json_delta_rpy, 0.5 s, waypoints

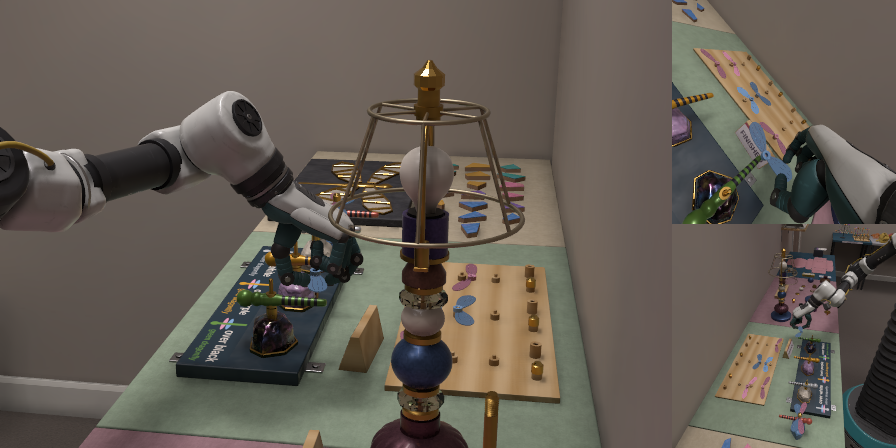R 371 -480 109, -1 0 -100, 75 -66 0, 8, tips 18 30 107, 18 62 109, 7 44 64, -10 42 58, -22 42 52. Base. Camera -429 -1169 526, 73 61 -30, 64 -77 0

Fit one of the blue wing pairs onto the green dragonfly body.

{"arm": {"position": {"x": -28.4, "y": 47.2, "z": 9.7}, "rotation": {"roll": 0.5, "pitch": 0.3, "yaw": -1.9}, "grip": 0.00, "thumb": {"thumb_x": -0.6, "thumb_y": 3.0, "thumb_z": -2.2}, "index": {"index_x": 0.8, "index_y": -6.1, "index_z": -2.5}, "middle": {"middle_x": 0.0, "middle_y": 0.0, "middle_z": -0.1}, "ring": {"ring_x": -0.1, "ring_y": -0.6, "ring_z": 0.2}, "little": {"little_x": 0.2, "little_y": 0.0, "little_z": -0.1}}, "base": {"forward": -0.1, "left": -0.1, "turn_left": 0.0}}
